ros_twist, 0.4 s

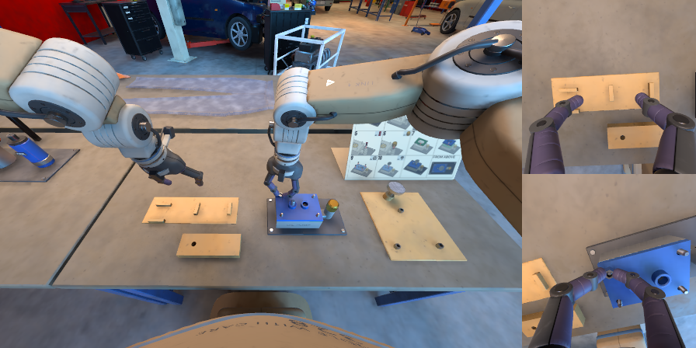R 417 -58 82, 0 0 -100, -32 -95 0, 7, tips 0 -12 146, 0 12 146. L 411 217 143, 31 0 -95, -2 -100 0, 72, tips 0 45 146, 0 -44 147. Base. Head 0 48. Camera 107 2 518, 67 0 -75, 0 -100 0

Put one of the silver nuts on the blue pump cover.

right_twist: {linear: {x: 0.001, y: -0.004, z: 0.000}, angular: {x: 0.00, y: 0.00, z: -2.18}}
right_gripper: {position: 0.000}
right_thumb: {thumb_x: 0.000, thumb_y: 0.000, thumb_z: 0.000}
right_index: {index_x: 0.000, index_y: 0.000, index_z: 0.000}
left_twist: {linear: {x: 0.000, y: 0.000, z: 0.000}, angular: {x: 0.00, y: 0.00, z: 0.00}}
left_gripper: {position: 0.071}
left_thumb: {thumb_x: 0.000, thumb_y: 0.000, thumb_z: 0.000}
left_index: {index_x: 0.000, index_y: 0.000, index_z: 0.000}
cmd_vel: {linear: {x: 0.000, y: 0.000}, angular: {z: 0.000}}
head: {pan: 0.00, tilt: 0.00}
